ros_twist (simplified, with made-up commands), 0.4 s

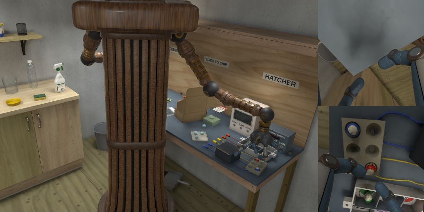R -248 -750 898, 0 0 -100, 100 7 0, 31, tips 0 -26 163, 146 0 158, 0 25 163, -146 0 157. L 729 88 1019, 0 -1 -100, -67 -74 1, 46, tips 0 32 163, 144 0 159, 0 -33 163, -146 0 157. Base. Camera -1605 -22 1858, 91 -7 -42, -6 -100 3

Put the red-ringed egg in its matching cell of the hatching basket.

right_twist: {linear: {x: 0.000, y: 0.000, z: -0.012}, angular: {x: 0.00, y: 0.00, z: 0.00}}
right_gripper: {position: 0.031}
right_thumb: {thumb_x: 0.000, thumb_y: 0.000, thumb_z: 0.000}
right_index: {index_x: 0.000, index_y: 0.000, index_z: 0.000}
right_middle: {middle_x: 0.000, middle_y: 0.000, middle_z: 0.000}
right_ring: {ring_x: 0.000, ring_y: 0.000, ring_z: 0.000}
left_twist: {linear: {x: 0.000, y: 0.000, z: 0.000}, angular: {x: 0.00, y: 0.00, z: 0.00}}
left_gripper: {position: 0.046}
left_thumb: {thumb_x: 0.000, thumb_y: 0.000, thumb_z: 0.000}
left_index: {index_x: 0.000, index_y: 0.000, index_z: 0.000}
left_middle: {middle_x: 0.000, middle_y: 0.000, middle_z: 0.000}
left_ring: {ring_x: 0.000, ring_y: 0.000, ring_z: 0.000}
cmd_vel: {linear: {x: 0.000, y: 0.000}, angular: {z: 0.000}}
